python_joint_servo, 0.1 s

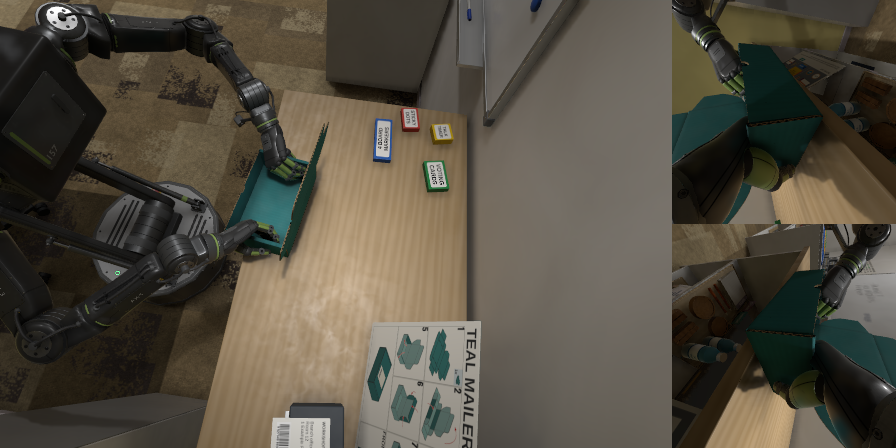R joints 55 39 -56 99 57 -47 -51, 600 -113 830, 73 -6 -68, 8 100 -1, 3, tips 18 43 123, 21 61 124, 4 62 125, -12 62 121, -27 62 109. L joints 59 41 -60 94 69 -42 -62, 610 122 821, 73 1 -69, -1 100 1, 5, tips 14 -33 124, 21 -52 123, 4 -54 124, -13 -54 121, -27 -54 109. Torso joints 294. Base. Camera 792 -352 1689, -5 37 -93, 97 22 4
right.servo_j([0.963, 0.688, -0.969, 1.728, 0.989, -0.826, -0.897])
right.gripper.move(0.003)
right.move_thumb(0.018, 0.043, 0.123)
right.move_index(0.021, 0.061, 0.124)
right.move_middle(0.004, 0.062, 0.125)
right.move_ring(-0.012, 0.062, 0.121)
right.move_little(-0.027, 0.062, 0.109)
left.servo_j([1.024, 0.722, -1.054, 1.634, 1.196, -0.731, -1.086])
left.gripper.move(0.005)
left.move_thumb(0.014, -0.033, 0.124)
left.move_index(0.021, -0.052, 0.123)
left.move_middle(0.004, -0.054, 0.124)
left.move_ring(-0.013, -0.054, 0.121)
left.move_little(-0.027, -0.054, 0.109)
torso.move(0.294)
base.move(0.000, 0.000, 0.000)

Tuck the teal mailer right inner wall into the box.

right.servo_j([0.954, 0.684, -0.970, 1.727, 0.965, -0.802, -0.899])
right.gripper.move(0.000)
right.move_thumb(0.020, 0.078, 0.102)
right.move_index(0.020, 0.045, 0.117)
right.move_middle(0.005, 0.050, 0.120)
right.move_ring(-0.012, 0.058, 0.120)
right.move_little(-0.027, 0.060, 0.108)
left.servo_j([1.000, 0.724, -1.058, 1.622, 1.218, -0.687, -1.142])
left.gripper.move(0.000)
left.move_thumb(0.018, -0.058, 0.114)
left.move_index(0.020, -0.045, 0.120)
left.move_middle(0.004, -0.050, 0.122)
left.move_ring(-0.013, -0.051, 0.120)
left.move_little(-0.027, -0.053, 0.108)
